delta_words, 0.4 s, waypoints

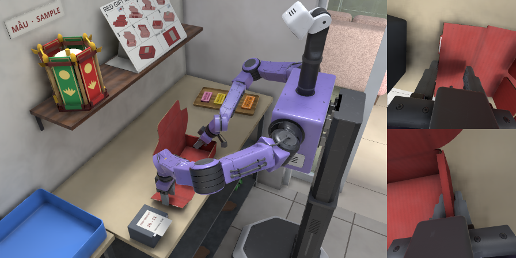R -18 1118 1255, -52 82 23, 39 -2 92, 14. L -142 1104 913, -1 100 -1, 38 1 93, 47. Base. Camera 1947, -2 63 78, 100 3 0

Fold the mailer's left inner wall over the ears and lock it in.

R left 2 down 7 tipaway 1 tipleft 1 close 2 L right 11 up 20 away 30 tipnear 9 tipleft 4 close 2 B500500500
